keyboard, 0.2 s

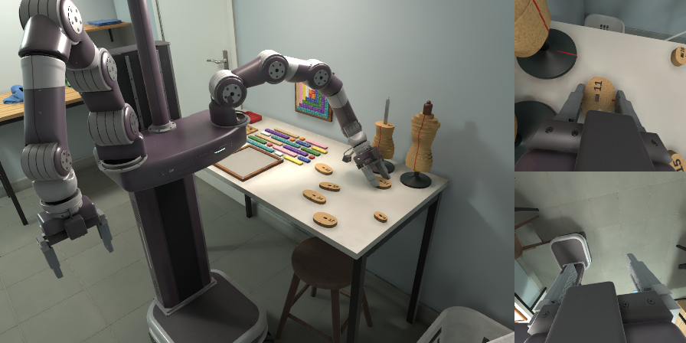R -391 509 584, 0 100 0, -74 0 -67, 94. L 414 735 1190, 42 74 -53, -78 0 -62, 58. Base. Camera 1514, -3 49 87, 100 6 0

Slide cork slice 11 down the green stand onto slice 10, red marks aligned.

L> r18 x10
